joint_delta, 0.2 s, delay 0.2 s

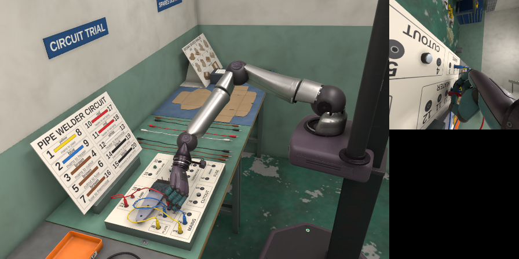R joints 1 80 60 85 -7 21 -140, 460 471 837, 41 58 -70, -82 58 0, 0, tips 16 35 106, 19 55 109, 6 45 63, -10 43 56, -22 41 51. Torso joints 684. Base. Camera -59 1083 1591, 46 -73 -50, -86 -50 -7

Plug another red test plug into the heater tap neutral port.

R471469469476514541550500t503509496i502490494r500500500l500500500 B500500500
